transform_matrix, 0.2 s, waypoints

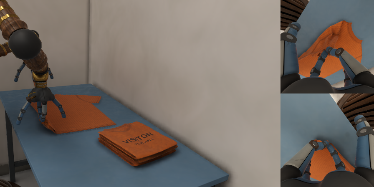R 351 -231 891, 0 0 -100, 0 100 0, 0, tips 0 -6 177, 118 0 177, 0 13 177, -116 0 177. L 425 259 983, 1 0 -100, -2 100 0, 0, tips 0 8 180, 116 0 177, 0 -9 178, -116 0 176. Base. Camera 21 -1631 1489, 53 79 -30, 84 -54 7
right matrix: -1.000 0.002 0.003 0.351 0.002 1.000 0.000 -0.231 -0.003 0.000 -1.000 0.891; gripper: 0.000; thumb: 0.000 -0.006 0.177; index: 0.118 0.000 0.177; middle: 0.000 0.013 0.177; ring: -0.116 0.000 0.177
left matrix: -1.000 -0.017 0.005 0.425 -0.017 1.000 -0.001 0.259 -0.005 -0.001 -1.000 0.983; gripper: 0.000; thumb: 0.000 0.008 0.180; index: 0.116 0.000 0.177; middle: 0.000 -0.009 0.178; ring: -0.116 0.000 0.176
base: 0.000 0.000 0.000

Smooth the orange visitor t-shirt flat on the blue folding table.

right matrix: -1.000 0.003 0.004 0.367 0.003 1.000 0.000 -0.231 -0.004 0.000 -1.000 0.894; thumb: 0.000 0.020 0.158; index: 0.117 0.000 0.177; middle: 0.000 -0.024 0.148; ring: -0.115 0.000 0.177
left matrix: -1.000 -0.016 0.007 0.428 -0.016 1.000 0.001 0.260 -0.007 0.001 -1.000 0.978; thumb: 0.000 -0.025 0.155; middle: 0.000 0.031 0.144; ring: -0.117 0.000 0.176
